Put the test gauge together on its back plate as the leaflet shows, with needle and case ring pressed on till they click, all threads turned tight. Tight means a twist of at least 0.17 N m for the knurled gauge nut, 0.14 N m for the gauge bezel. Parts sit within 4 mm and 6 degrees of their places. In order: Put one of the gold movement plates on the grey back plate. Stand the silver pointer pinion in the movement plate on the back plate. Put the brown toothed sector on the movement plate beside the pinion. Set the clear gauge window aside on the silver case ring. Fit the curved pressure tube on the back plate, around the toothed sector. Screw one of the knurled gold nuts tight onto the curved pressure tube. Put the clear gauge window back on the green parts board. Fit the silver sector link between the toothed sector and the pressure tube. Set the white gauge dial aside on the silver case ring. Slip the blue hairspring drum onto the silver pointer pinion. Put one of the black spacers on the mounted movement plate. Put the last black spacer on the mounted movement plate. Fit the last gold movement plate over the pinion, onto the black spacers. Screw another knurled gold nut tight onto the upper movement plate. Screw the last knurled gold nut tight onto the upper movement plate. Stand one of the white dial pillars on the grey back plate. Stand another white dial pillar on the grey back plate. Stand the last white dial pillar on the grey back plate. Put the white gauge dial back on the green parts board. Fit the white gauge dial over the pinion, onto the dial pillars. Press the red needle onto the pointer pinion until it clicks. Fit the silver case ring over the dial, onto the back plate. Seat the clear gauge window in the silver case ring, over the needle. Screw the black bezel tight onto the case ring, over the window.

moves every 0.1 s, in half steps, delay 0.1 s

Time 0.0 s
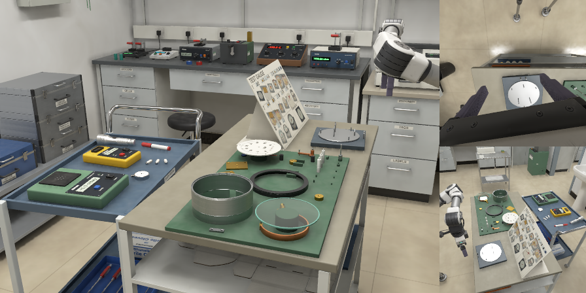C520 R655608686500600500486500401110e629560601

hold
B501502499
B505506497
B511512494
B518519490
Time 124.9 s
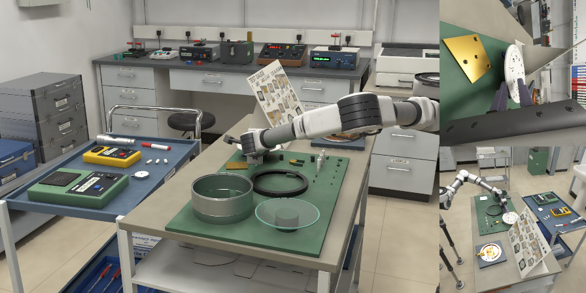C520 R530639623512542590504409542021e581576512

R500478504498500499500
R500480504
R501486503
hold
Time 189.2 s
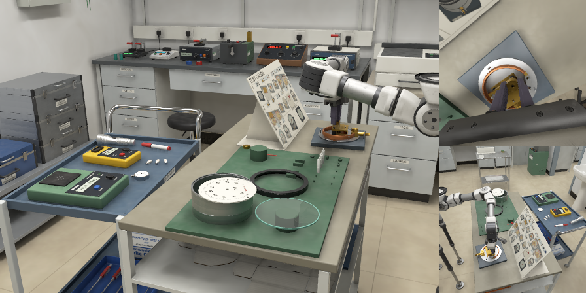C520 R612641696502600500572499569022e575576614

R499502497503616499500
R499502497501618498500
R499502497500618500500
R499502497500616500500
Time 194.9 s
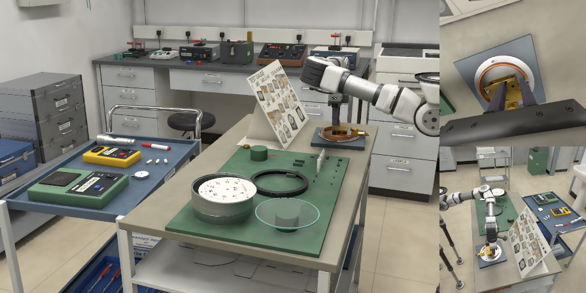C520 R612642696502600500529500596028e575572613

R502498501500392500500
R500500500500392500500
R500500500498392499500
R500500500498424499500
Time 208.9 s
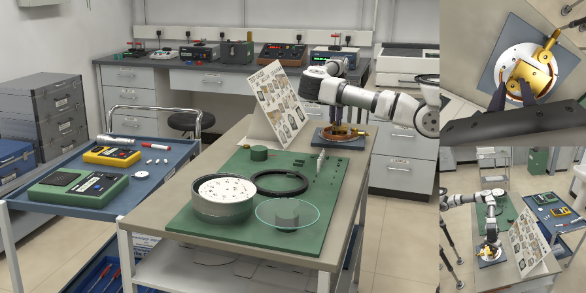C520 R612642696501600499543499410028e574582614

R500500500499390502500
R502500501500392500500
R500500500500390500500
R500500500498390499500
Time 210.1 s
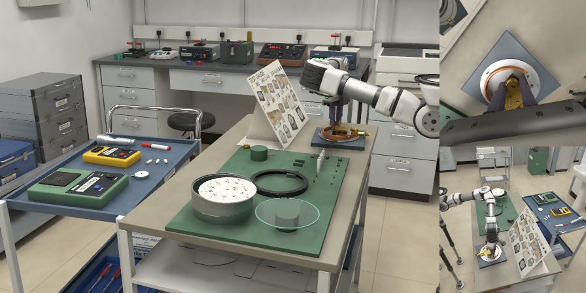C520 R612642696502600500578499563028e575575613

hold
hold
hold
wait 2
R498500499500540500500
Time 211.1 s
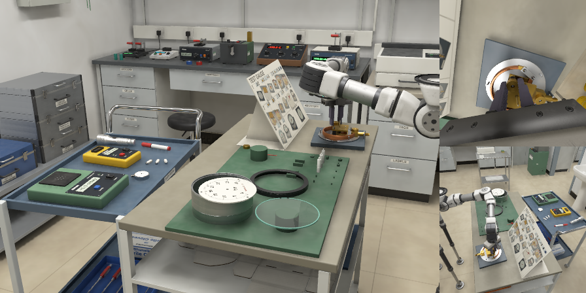C520 R612642696501600499599499513022e575577614

R498500499501604498500
R498500499501604498500
R498500499501604498500
R498500499503602499500
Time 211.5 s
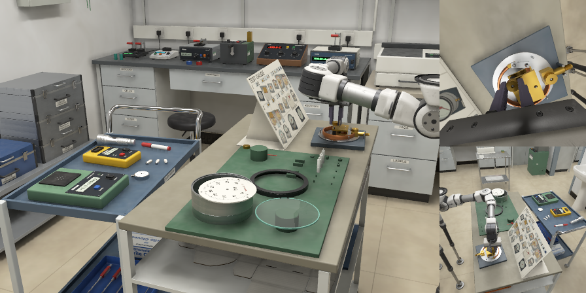C520 R612642696501600499582499443022e574580614

R498500499503602499500
R498500499501604498500
R498500499500602500500
R498500499500582500500
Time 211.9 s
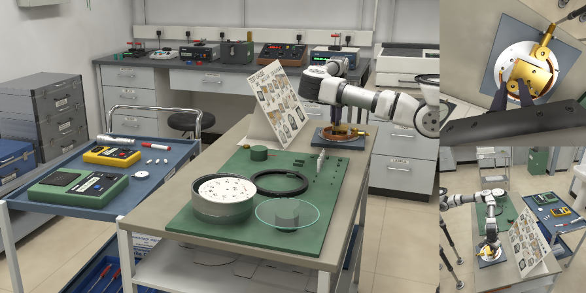C520 R612642696501600500523499403022e574582614

R498500499500562500500
R498500499500552500500
R498500499500550500500
R498500499500548500500
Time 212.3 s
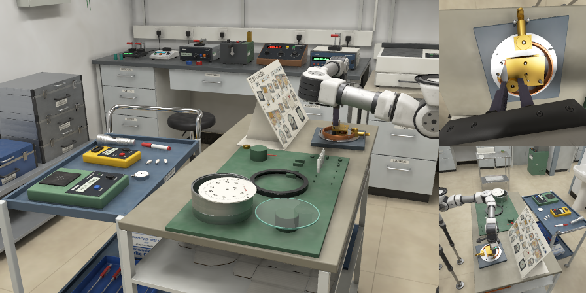C520 R612642696501600499478499402022e574584614

R498500499500546500500
R498500499500530500500
hold
hold
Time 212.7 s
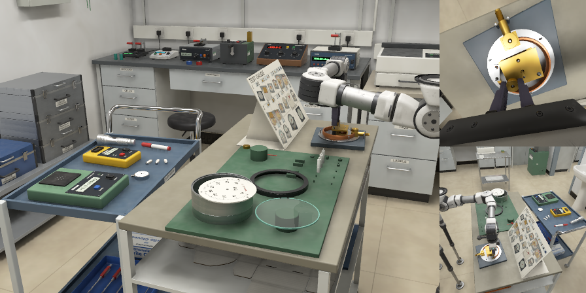C520 R612642696501600499454499411022e574584614

R499500497501516498500
R499500497501534498500
R499500497502542501500
R498500499502540501500
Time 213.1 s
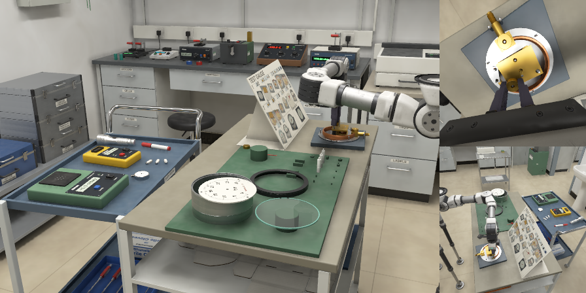C520 R612642696501600499444500417022e574585614

R498500499500526500500
hold
hold
R499500497500516500500
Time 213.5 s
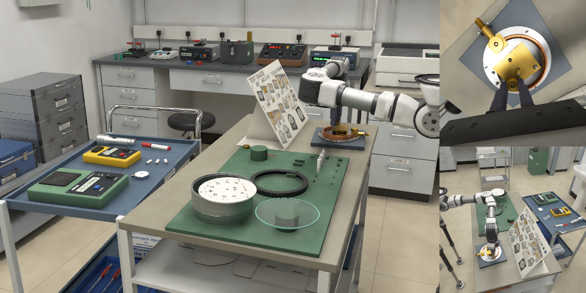C520 R612642696501600500430500429022e574585614

R499500497500532500500
R499500497500542500500
R499498497500540500500
R499498497500526500500
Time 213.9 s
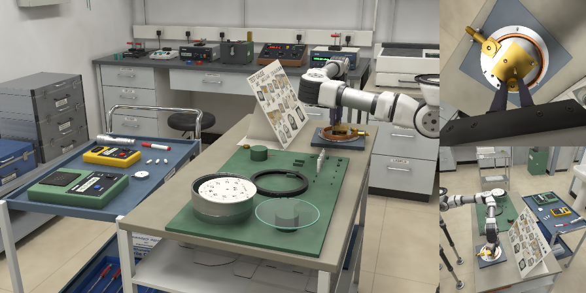C520 R612642696501600500416500446022e573586614

hold
hold
R499498497500518500500
R499498497500534500500
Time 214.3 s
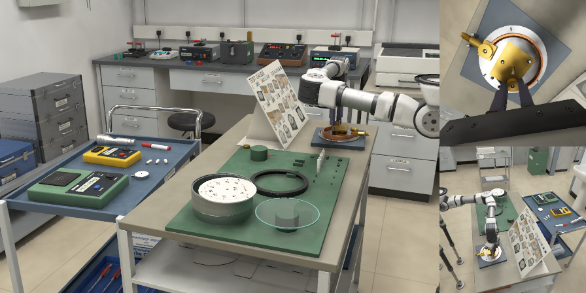C520 R612642696501600500412500453022e573586614

R499498497500542500500
R499498497500540500500
R499498497500526500500
hold
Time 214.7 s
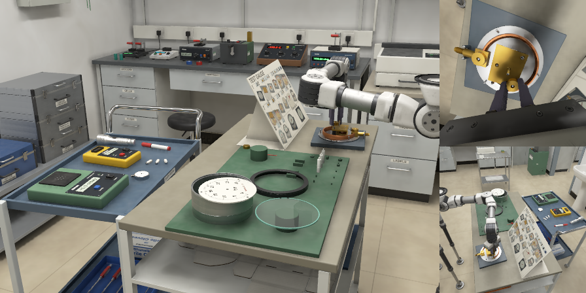C520 R612642696500600500402500478022e573586614

hold
R499498497500518500500
R499498497500534500500
R498498499501542498500
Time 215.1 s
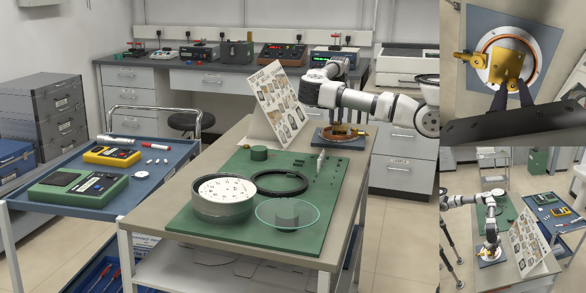C520 R612642696500600500401500487022e573586614

R498498499501540498500
R498498499500526500500
hold
hold
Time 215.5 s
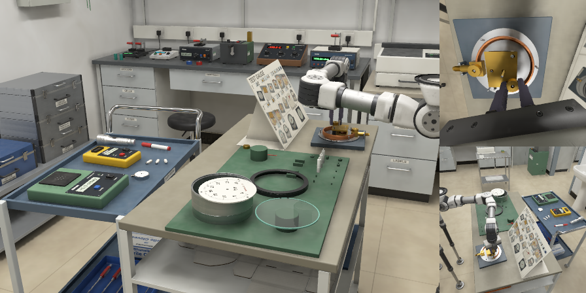C520 R612642696501600500400501509022e573587614

R496500498500502500510
R496500498500502500507
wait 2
R501494498
R501472498
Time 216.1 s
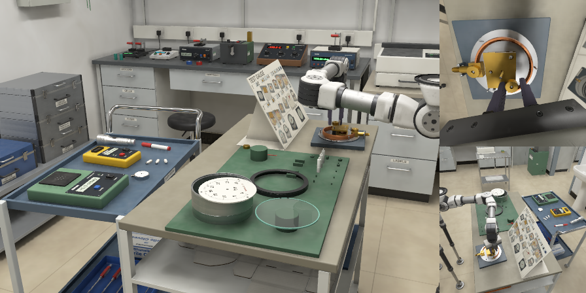C520 R611642696501600500400501509029e573587614

R494448493500498500505
R471446470499488497500
R447458445500476496500
R430482429498470495500
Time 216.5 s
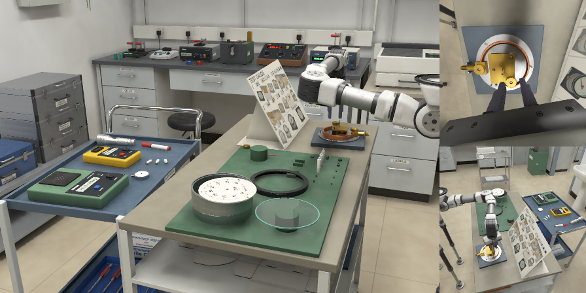C520 R609634693501600500400501506029e572583611

R425500422498468495500e461512409
R424510419498466495500
R424512419497466497500
R423510421495466496500
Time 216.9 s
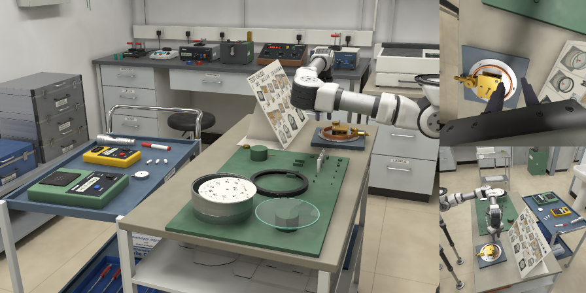C520 R594633678505600500402505483034e564584592

R423510421495466496500
R421510420496466494500
R424510419496466494500
R423510421495466496500
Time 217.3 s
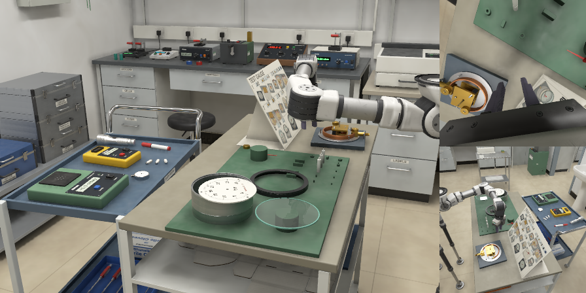C520 R578635661508600499409507459034e560586573

R421510425493464495500
R417510430493464495500
R416510436493462495500
R419508446493462495500
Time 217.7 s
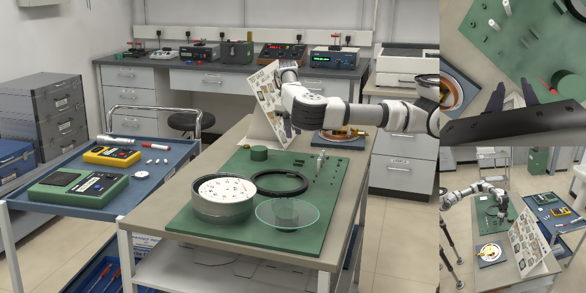C520 R562637645513599498422509438034e561588557

R423508456493462495500
R425508472493462497500
R427508488493464497500
R431506514491464496500
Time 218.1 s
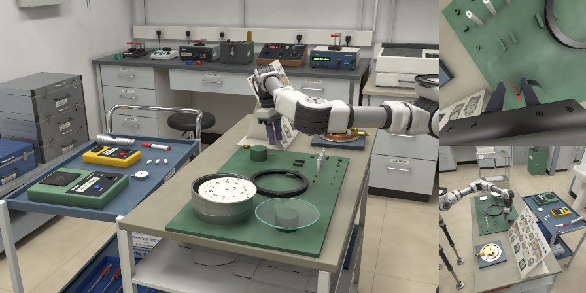C520 R547638636517599498440508420034e561588551

R433506539491464496500
R440504568491464496500
R447504588493464497500
R452506601493466497500
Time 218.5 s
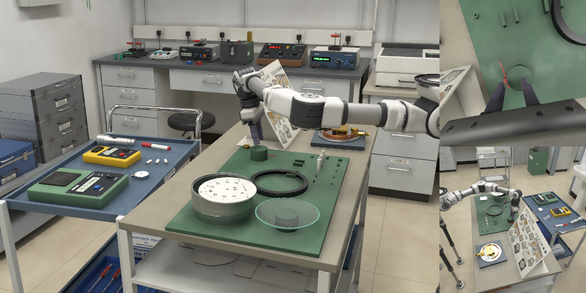C520 R533640641521598497463505407034e560588565

R456514598492470499500
R469530572494478499500
R483544539497488501500
R494534515
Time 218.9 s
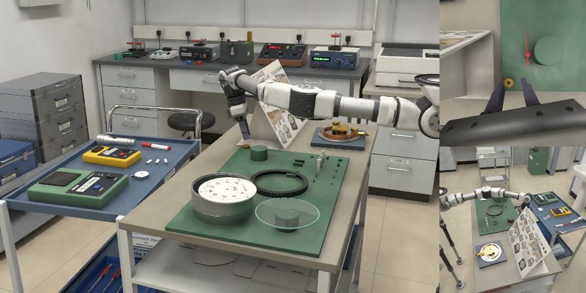C520 R523643661525597496487499401034e563589592

hold
hold
hold
hold
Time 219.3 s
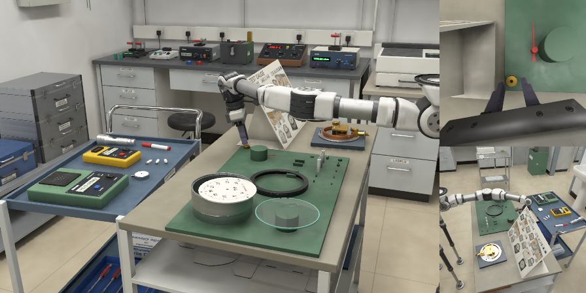C520 R522647663524597496489499401034e564592594

hold
R499500502
hold
R500500500
hold
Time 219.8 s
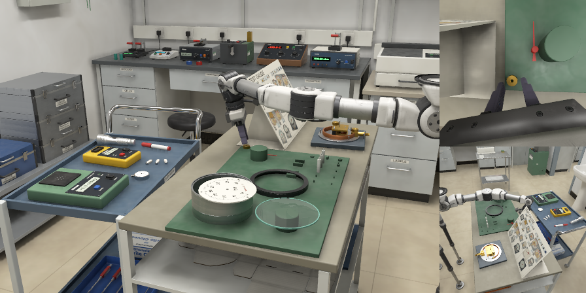C520 R522647663524597496489499401034e564592594

R500502500
R504512502
R507524503501498498500
R507528503
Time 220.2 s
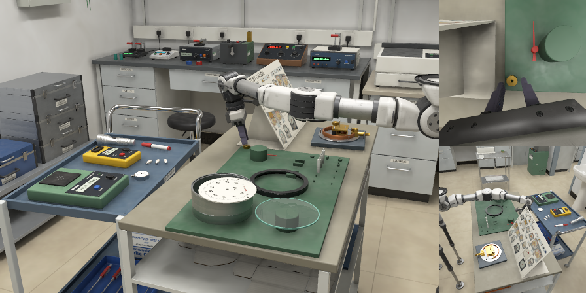C520 R522648663524597496489499401034e564592594

R506524501
R504512500
R502504501
hold
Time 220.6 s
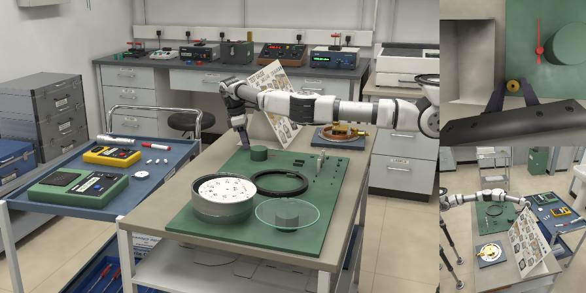C520 R523653663525597497490499401034e563594593

hold
hold
R500500500500500500466
hold
hold
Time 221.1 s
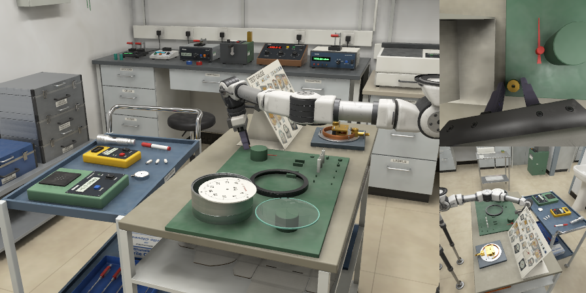C520 R523653663525597497490499401034e564594593

hold
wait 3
R501498498
R497498492
R493498480
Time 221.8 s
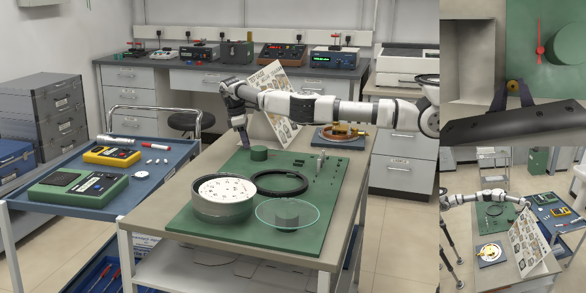C520 R524653663525597497490499401023e563594593

R490498472
R489498469
R492500479
R496502489
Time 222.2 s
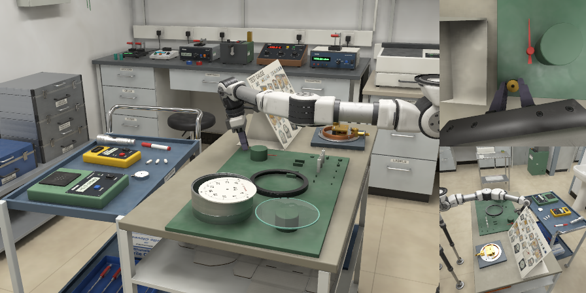C520 R522652658525597497490499401023e562594588

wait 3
R500500500500500500510
R500500500500500500508
hold
hold
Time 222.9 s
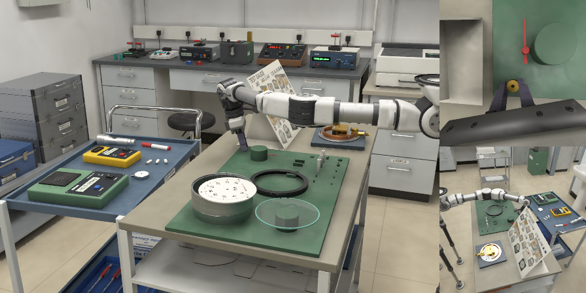C520 R521653657525597497490499401023e562594587

hold
hold
R497490501
R493472501
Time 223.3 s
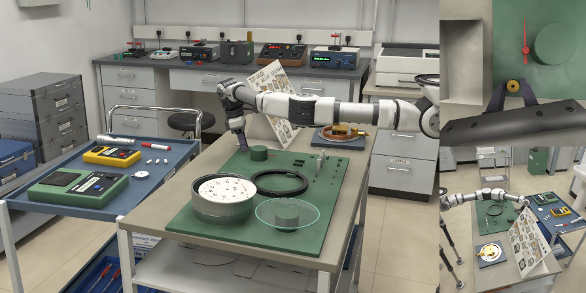C520 R521653657525597497490499401031e562594587

R491468501498498504505
R496480498498490510500
R501492498498484514500
R501494498498480519500
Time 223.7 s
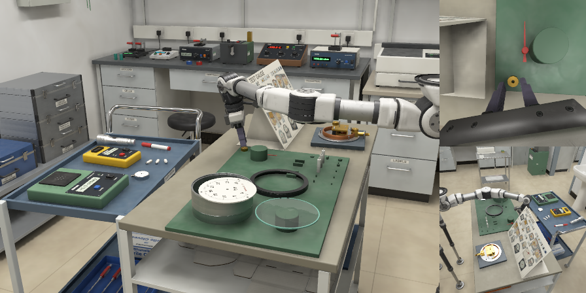C520 R520648657521598497494498400031e562591587

R500496500498478519500
R500504500499476522500
R500510500500478520500
R501508498502482516500
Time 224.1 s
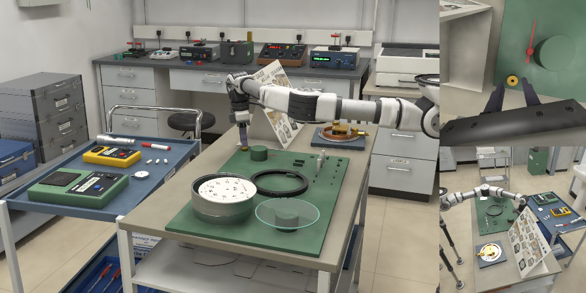C520 R520648657506600498510498401036e561589580

R500504500501488509500
R500502500500496504500
hold
hold
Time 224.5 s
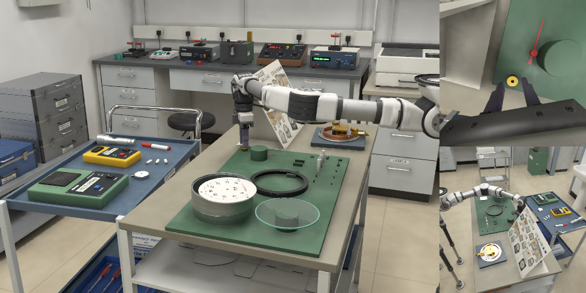C520 R520649657500600499517499401036e560588577

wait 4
R502508501
R502516501500498500500
R500522500
R500520500
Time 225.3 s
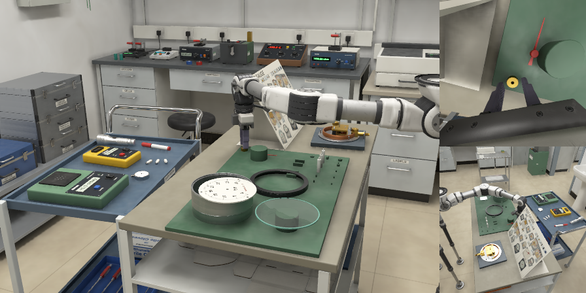C520 R521650657501600499517499402036e560589577

R500514500
R500506500500500500464
hold
hold
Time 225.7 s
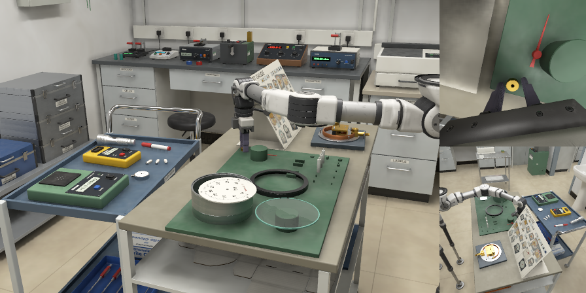C520 R521653657500600499518499402036e560590577

hold
hold
hold
R500498500
R500490500
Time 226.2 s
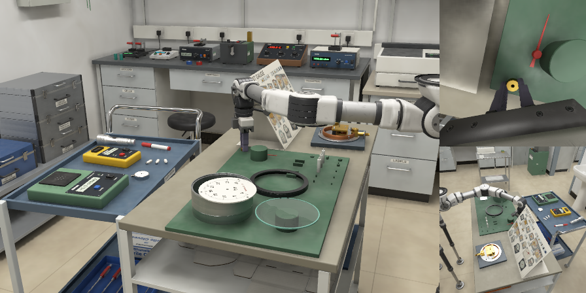C520 R521653657501600499518499402022e560590577

R501478498500498500500
R507458488500488500500
R514444471500474500500
R529448447500450500500
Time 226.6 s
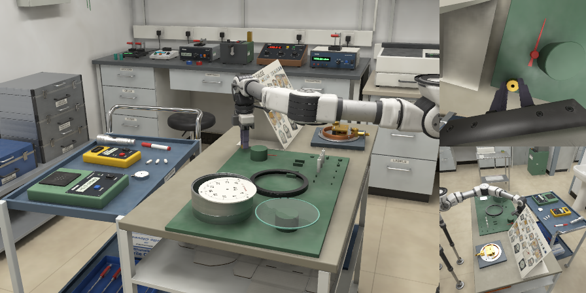C520 R521649656501600499521499402022e560588575

R544464432500430500500
R558476446500418500500
R567482475498416499500
R574486501498416499500
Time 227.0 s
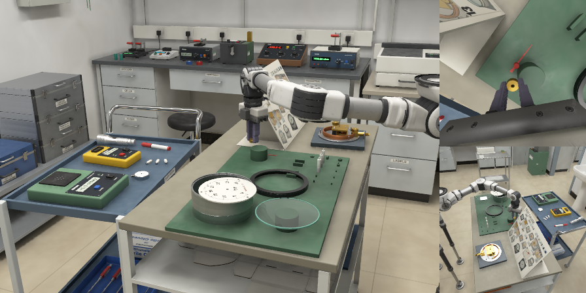C520 R529640645500600500561500421022e561582561

R578490516498416499500
R580490526500414500500
R584490532500414500500
R586488539501416498500
